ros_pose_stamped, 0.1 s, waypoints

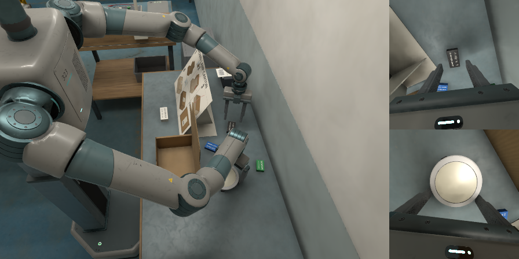R 643 -89 19, 0 0 -100, -66 75 0, 128. L 708 173 82, -5 -16 -99, 95 -32 0, 67. Base. Camera 419 -612 1050, 7 60 -80, 99 -11 1
right_pose: {position: {x: 0.6427, y: -0.0888, z: 0.0185}, orientation: {x: 0.350, y: -0.937, z: -0.002, w: 0.001}}
right_gripper: {position: 0.1280}
left_pose: {position: {x: 0.7079, y: 0.1728, z: 0.0818}, orientation: {x: 0.809, y: 0.582, z: -0.068, w: 0.052}}
left_gripper: {position: 0.0670}
base: {forward: 0.0000, left: 0.0000, turn_left: 0.000}

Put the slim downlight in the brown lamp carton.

right_pose: {position: {x: 0.6334, y: -0.0976, z: 0.0162}, orientation: {x: 0.351, y: -0.936, z: -0.002, w: 0.002}}
left_pose: {position: {x: 0.7089, y: 0.1732, z: 0.0820}, orientation: {x: 0.811, y: 0.579, z: -0.070, w: 0.050}}
base: {forward: -0.0003, left: -0.0003, turn_left: 0.000}
